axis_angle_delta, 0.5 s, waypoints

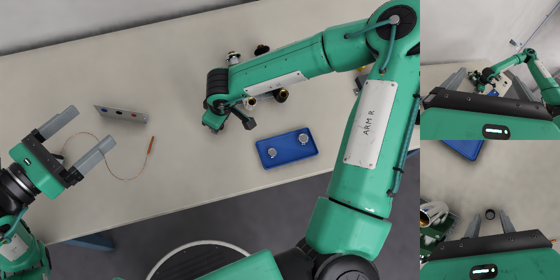R 501 -247 26, -1 0 -100, -58 82 0, 44. L 446 31 388, 42 -91 -9, -83 -42 36, 110. Camera 153 -76 963, 31 -13 -94, -38 -92 0

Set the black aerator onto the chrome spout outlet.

right position: 0.0 0.0 4.6
left position: 0.0 0.0 0.0; rotation: -0.40 -0.92 0.01 0.1
